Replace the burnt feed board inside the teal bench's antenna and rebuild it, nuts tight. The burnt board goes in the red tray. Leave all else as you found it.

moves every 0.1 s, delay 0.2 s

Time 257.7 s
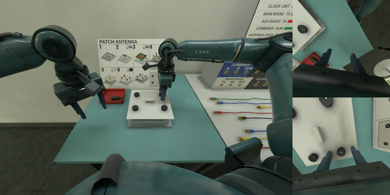C542 R519580345500600501500499600060e588522316 L452568306499600501423499437060e388527270 E484542

R524477473500479500500
R532489464500477499500
R536497459499476499500
R537500458499476500500e539511468
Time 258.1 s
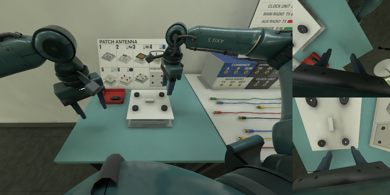C542 R524569338499600501479499598060e595520311 L452568306499600501423499437060e388527270 E484542

R537500458499476500500
R536500459499476500500
R532500464499479499500
R527501469499482499500
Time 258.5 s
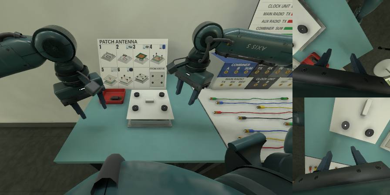C542 R539568321499600501447499585060e611524298 L452568306499600501423499437060e388527270 E484542

R520501477500487500500
R514500484500491500500
R508500491499495500500
hold
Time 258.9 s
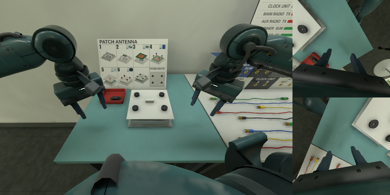C542 R551568308500600501427499568060e621532286 L452568306499600501423499437060e388527270 E484542

hold
hold
hold
hold
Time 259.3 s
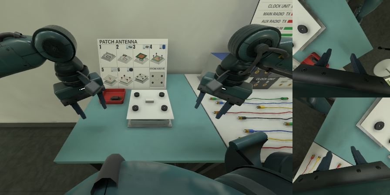C542 R553568306499600500424499565060e622533283 L452568306499600501423499437060e388527270 E484542

hold
hold
hold
hold
